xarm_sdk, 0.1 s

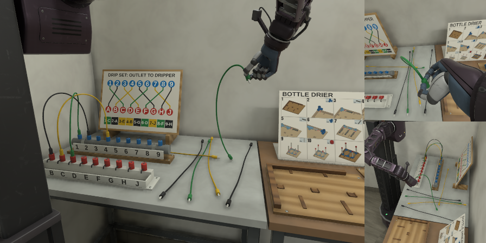R 420 -353 353, -30 62 -73, 91 -5 -42, 2, tips 15 28 90, 16 48 92, 6 38 52, -9 36 47, -18 35 43. Base. Camera -282 -540 420, 83 48 -27, 50 -87 -1
arm.set_servo_cartesian([420.4, -352.8, 353.0, -150.0, -33.0, 69.1])
arm.set_gripper_position(23)
arm.move_thumb(15.0, 28.0, 90.2)
arm.move_index(15.9, 47.5, 91.5)
arm.move_middle(5.7, 38.1, 52.4)
arm.move_ring(-8.8, 35.9, 46.5)
arm.move_little(-18.4, 35.2, 42.7)
base.move(0.0, 0.0, 0.0)

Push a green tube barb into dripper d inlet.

arm.set_servo_cartesian([417.2, -326.7, 344.2, -142.5, -40.3, 66.2])
arm.set_gripper_position(0)
arm.move_thumb(16.7, 40.2, 85.1)
arm.move_index(18.3, 33.7, 81.7)
arm.move_middle(5.7, 37.3, 53.1)
arm.move_ring(-9.0, 36.1, 46.3)
arm.move_little(-18.1, 35.2, 42.7)
base.move(0.0, 0.1, 0.0)
